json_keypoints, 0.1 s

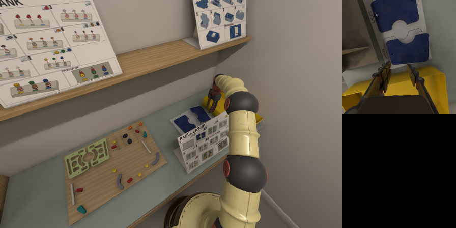R 805 22 138, -1 1 -100, 86 51 0, 50. Base. Camera 57 207 904, 62 12 -77, 19 -98 0
{"arm": {"points": [805.7, 21.0, 257.7, 774.9, 3.9, 137.8, 835.0, 39.3, 137.6]}, "base": [0.0, 0.0, 0.000]}

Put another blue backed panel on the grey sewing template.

{"arm": {"points": [810.8, 24.3, 261.8, 755.2, 9.9, 143.0, 858.5, 46.9, 140.9]}, "base": [0.2, -0.1, 0.000]}
